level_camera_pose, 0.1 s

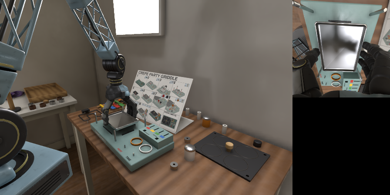R -150 392 795, 1 100 -1, 80 -1 60, 125, tips 0 -79 176, 30 70 177, 0 70 178, -30 70 178. Base. Camera 484, -1 34 94, 100 3 0
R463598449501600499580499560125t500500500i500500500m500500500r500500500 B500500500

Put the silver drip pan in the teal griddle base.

R461599448503600501580497560110t500514503i500492501m500493501r500493501
